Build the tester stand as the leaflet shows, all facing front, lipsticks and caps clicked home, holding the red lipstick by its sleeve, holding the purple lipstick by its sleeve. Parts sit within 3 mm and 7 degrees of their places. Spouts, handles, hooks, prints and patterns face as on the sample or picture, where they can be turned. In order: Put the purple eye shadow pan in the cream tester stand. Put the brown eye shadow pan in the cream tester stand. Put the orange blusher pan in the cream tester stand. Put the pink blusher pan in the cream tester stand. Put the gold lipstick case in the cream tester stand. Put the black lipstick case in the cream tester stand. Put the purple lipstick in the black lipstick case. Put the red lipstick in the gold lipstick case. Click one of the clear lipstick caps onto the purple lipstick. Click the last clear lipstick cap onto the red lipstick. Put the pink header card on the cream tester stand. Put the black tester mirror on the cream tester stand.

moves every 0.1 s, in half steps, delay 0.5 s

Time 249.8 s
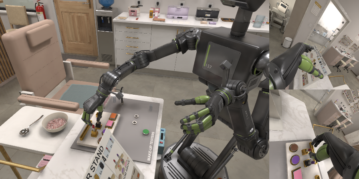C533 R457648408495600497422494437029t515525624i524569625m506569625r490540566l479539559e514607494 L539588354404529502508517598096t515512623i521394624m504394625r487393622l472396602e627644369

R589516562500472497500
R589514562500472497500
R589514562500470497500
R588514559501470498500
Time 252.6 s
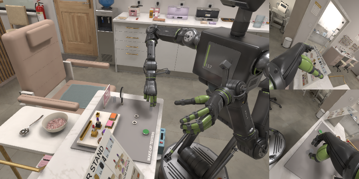C533 R532664463500600495495495400032t515523624i524570625m506570625r490540566l479539559e539584558 L539588354404529502508517598096t515512623i521394624m504394625r487393622l472396602e626644369

hold
hold
Rt500506500i500495500m500495500
hold
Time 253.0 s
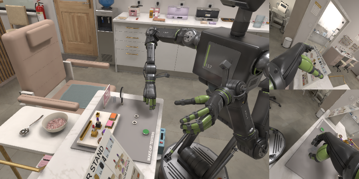C533 R532670463500600494495494400032t515523624i524570625m506570625r490540566l479539559e538588557 L539588354404530502508517598096t515512623i521394624m504394625r487393622l472396602e626644369

Rt500506500i500495500m500495500
Rt500505500i500495500m500495500
Rt500504500i500495500m500495500
R503498500t500504500i500495500m500495500
Rt500499500i500495500m500499500
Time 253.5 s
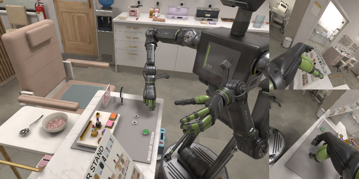C533 R532672463500600494495494400030t515524624i524569625m506569625r490540566l479539559e538589556 L539588354404529502508517598096t515512623i521394624m504394625r487393622l472396602e626644369

Rt500499500i500495500
Ri500495500
Ri500494500
Rt500505499i499498499m500498499
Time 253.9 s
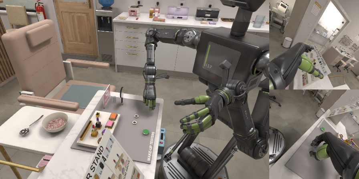C533 R532672463500600494495494400016t515531624i524562625m506562625r490540566l479539559e538589556 L539588354404529502508517598096t515512623i521394624m504394625r487393622l472396602e626644369

Rt501512497i498496498m500495498r500500498l500500498
Rt501515496i498496498m500494498r500500497
Ri499494498m500494498l501500497
Rt502515495i499493497m500493497r500500497
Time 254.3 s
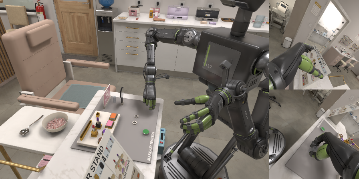C533 R532672463500600494495494400015t515530625i524557626m506562626r490540566l479539559e538589556 L539588354404529502508517598096t515512623i521394624m504394625r487393622l472396602e626644369

Rt502517494i498491496m499491496r500500497l501501498
Rl500500498
R503494500i498492497r500500497l500500498
R501482498l500500498
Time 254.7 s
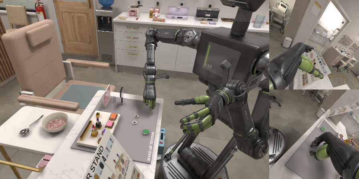C533 R532672463500600494495494400011t515532624i523556625m506561625r490540564l479539558e538589556 L539588354404529502508517598096t515512623i521394624m504394625r487393622l472396602e626644369

R493470495499502502500
R472468481499510502500t500515495r500501497l500501498
R448472466500518500500
R427472454500526500500
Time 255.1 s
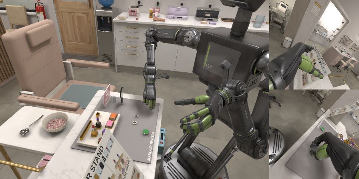C533 R532672463500600494495494400010t515533624i523555625m506561625r490540561l479540555e538589556 L539588354404529502508517598096t515512623i521394624m504394625r487393622l472396602e626644369

R415470451500530503500r500501499l500501499e474532467
R412468448500530503500t500517494m500490496
R411468445500530503500t500515495m500491496r500501499
R413468447499532502500t500517494m500490495r499501499
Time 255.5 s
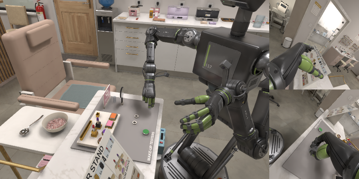C533 R529667462499600494492494401009t516534624i523555625m505561625r490540558l479540553e538587557 L539588354404529502508517598096t515512623i521394624m504394625r487393622l472396602e626644369

R413468447499532502500
R412468448500530503500t501519493i498491497m500489495
R412468448500530503500t500516494i499492497m500490496r500501500
R413468447500530503500t500519493i498491496m500489495
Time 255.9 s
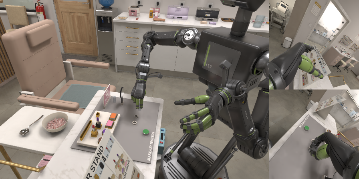C533 R511661452498600494472494404009t515534624i523555625m505561625r490542557l478541551e533594550 L539588354404529502508517598096t515512623i521394624m504394625r487393622l472396602e626643369

R413468447499530504500t501521492i498490496m500488495e466514423
R411466445499530504500t501523491m500487494e467506418
R413466449500530503500
R421470452500530503500
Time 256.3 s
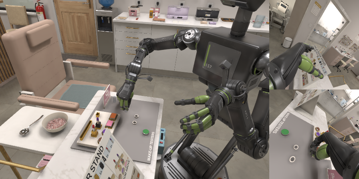C533 R492655440497600495451494413009t515534624i523555625m506560625r489542556l478542551e526603538 L539588354404530502507517598096t515512623i521394624m504394625r487393622l472396602e626644369

R434478461499526504500
R458498476499514504500
R482516490
R498516499t501519493i498493497m499488494
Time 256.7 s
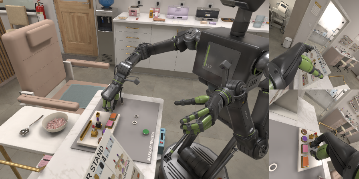C533 R472648429495600496432493427008t515534624i524554625m506561625r490543556l478542551e519606521 L539588354404530502507517598096t515512623i521394624m504394625r487393622l472396602e626644369

R502506501500500500500t500515495i499495498m499490495
hold
hold
R504498498499500502500
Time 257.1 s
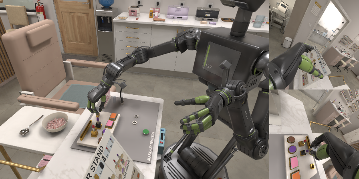C533 R458645420493600497421493439008t515534624i524554625m507561625r490543556l478542551e515606506 L539588354404529502507517598096t515512623i521394624m504394625r487393622l472396602e626644369

R507500497
R506502499
R506504499
R506510499
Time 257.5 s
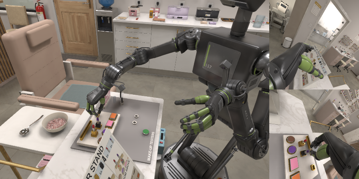C533 R458647420493600497421493440009t515534624i524554625m506561625r490543556l478542551e515607505 L539588354404529502508517598096t515512623i521394624m504394625r487393622l472396602e626644369

R504514501
R502520501
R502522501
R503522500
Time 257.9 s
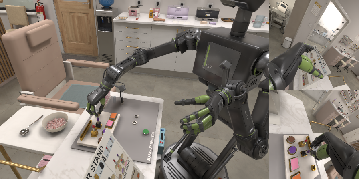C533 R458648420493600496421492440009t515534624i524554625m506561625r490543556l478542551e515607506 L539588354404529502508517598096t515512623i521394624m504394625r487393622l472396602e626644369

R503522500
R503522500
R502518501
R502510501
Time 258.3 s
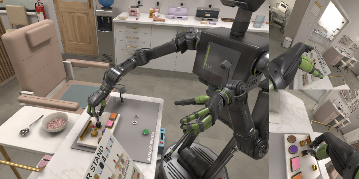C533 R458651420493600496421492440009t515534624i524554625m506561625r490543556l478542551e516609505 L539588354404529502508517598096t515512623i521394624m504394625r487393622l472396602e626644369

hold
Rt501518494i498494498m500488495
Rt501520492i498493497m500487494
R502504501t502522491i498492496m500486493
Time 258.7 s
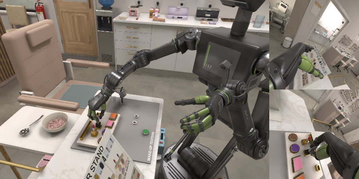C533 R458656420493600496421492440009t515534624i524554625m506561625r490543556l478542551e517611505 L539588354404529502508517598096t515512623i521394624m504394625r487393622l472396602e626644369

R503508502
R503514502i498493497
R503518502t501522492
R505522503
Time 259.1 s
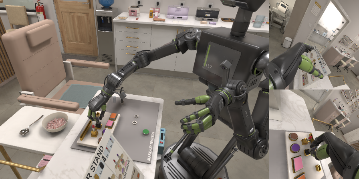C533 R458657420493600496421492440009t515534624i524554625m506561625r490543556l478542551e517611505 L539588354404529502508517598096t515512623i521394624m504394625r487393622l472396602e626644369

R505528503
R505532503
Rt503523491i498492497m498488496
hold
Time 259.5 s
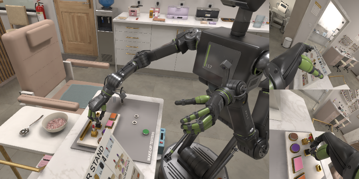C533 R458658420492600496421491440008t515534623i524553624m507561624r490543556l478542551e517612505 L540588354404529502508517598096t515512623i521394624m504394625r487393622l472396602e626644369

hold
R504532505
R504536505
R504540505
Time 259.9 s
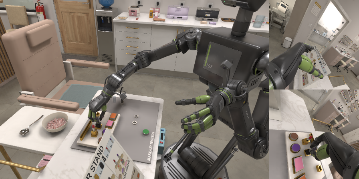C533 R458658420491600495421490440008t515534623i524553624m507561624r490543556l478542551e518612505 L540588354404529502508517598096t515512623i521394624m504394625r487393622l472396602e626644369

R504540505
hold
R503532507
hold
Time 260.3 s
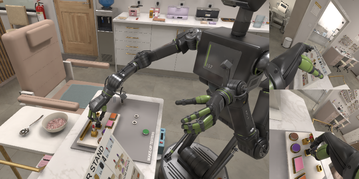C533 R458659420491600495421490440007t515535623i524552624m505561624r490543556l478542551e518612505 L540588354404529502508517598096t515512623i521394624m504394625r487393622l472396602e626644369

hold
R501522506
R502514504
R500506503e497494500
R500498503e494490501
R502494501
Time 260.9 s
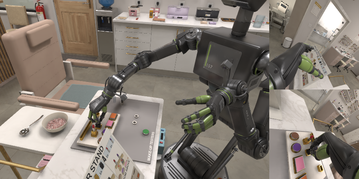C533 R459660419491599495421490440005t516536623i523550623m505562625r490543556l478542551e518613505 L540588354404529502507517598096t515512623i521394624m504394625r487393622l472396602e626644369

R502490501
R502488501
R502486501t501513495i499497498m500489495
R503488500t500512496
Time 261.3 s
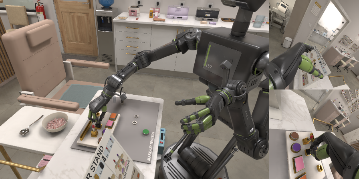C533 R458659420492600496421492440005t516536623i523550623m505562625r490543556l478542551e518612505 L539588354404529502508517598096t515512623i521394624m504394625r487393622l472396602e626644369

hold
Rt500513496
hold
hold
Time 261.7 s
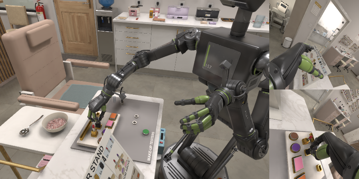C533 R458658420493600496421492440005t516537623i523551624m505563626r490543556l478542551e517611505 L539588354404529502508517598096t515512623i521394624m504394625r487393622l472396602e626644369

R503502500
R503506500
R503510502
R502508501t500511496i499497499m500492497
Rt500504499i500499500m500497499
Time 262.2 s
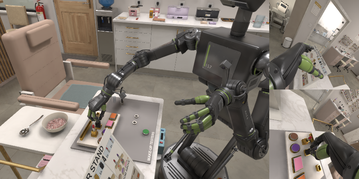C533 R458657420493600496421492440006t516536623i523551623m505562625r490543556l478542551e517611505 L539588354404529502508517598096t515512623i521394624m504394625r487393622l472396602e626644369

R503502500t500499500i500501500m500501500
Rt500497500i500503500m500503500
Rt500495500i500505500m500505500
R502500501t500491500i502515501m500508499r500498503l500499501
